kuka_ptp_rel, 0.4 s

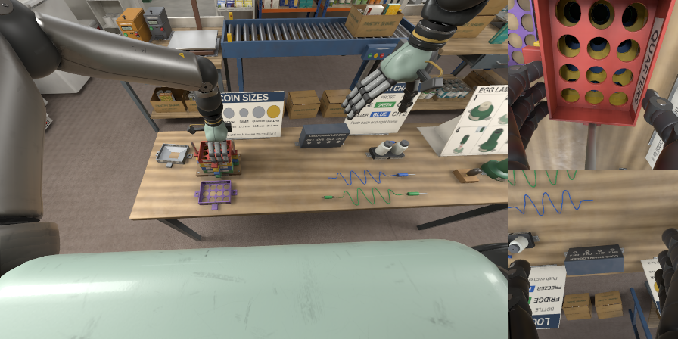R joints -23 139 30 108 -70 41 49, 482 -341 1144, 0 0 -100, 0 100 0, 126, tips 0 -75 145, 23 74 147, 0 74 147, -23 74 147. L joints 110 18 -127 93 -58 19 -16, 548 111 902, -3 0 -100, 100 0 -3, 92, tips 0 57 145, 23 -53 146, 0 -53 146, -23 -53 146. Torso joints 731. Base. Camera 123 -4 1442, 52 -2 -86, -4 -100 0

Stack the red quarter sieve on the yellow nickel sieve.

R: PTP_REL {A1 0.04, A2 -0.03, A3 -0.01, A4 0.05, A5 -0.01, A6 -0.02, A7 0.01}
L: PTP_REL {A1 0.33, A2 0.11, A3 0.14, A4 0.15, A5 -0.23, A6 0.22, A7 -0.01}
L: GRIP(110.4)
L: SET_thumb({thumb_x 0.0, thumb_y 10.2, thumb_z -1.0})
L: SET_index({index_x 0.0, index_y -10.8, index_z -0.1})
L: SET_middle({middle_x 0.0, middle_y -10.7, middle_z -0.1})
L: SET_ring({ring_x 0.0, ring_y -10.8, ring_z -0.1})
